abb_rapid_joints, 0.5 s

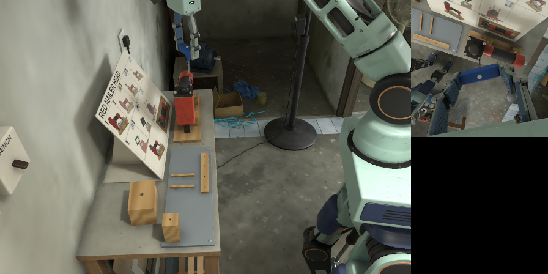R joints 23 44 -16 60 11 78 -83, 559 -324 329, 0 0 -100, 71 -70 0, 75. Torso joints 439. Base. Camera 293 633 783, 17 -75 -64, -98 -19 -4
MoveAbsJ [23.3,43.7,-15.8,59.9,10.8,77.5,-82.7], vmax, fine, tool0;
g_MoveTo 74.7;
Set_torso [438.7];
Set_base [0.0,0.0,0.0];

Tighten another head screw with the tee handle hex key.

MoveAbsJ [28.9,43.0,-4.5,59.7,2.6,77.4,-142.0], vmax, fine, tool0;
g_MoveTo 65.0;
Set_torso [437.0];
Set_base [0.0,-0.1,0.0];
